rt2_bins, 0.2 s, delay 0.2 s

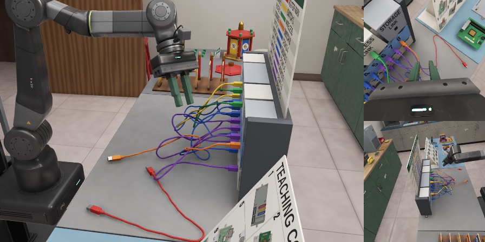R 596 -105 234, 32 -44 -84, -74 -66 7, 23. Base. Camera 699 -854 591, -13 87 -48, 99 14 0

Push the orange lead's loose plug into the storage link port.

0 110 132 124 133 135 76 202 128 128 128
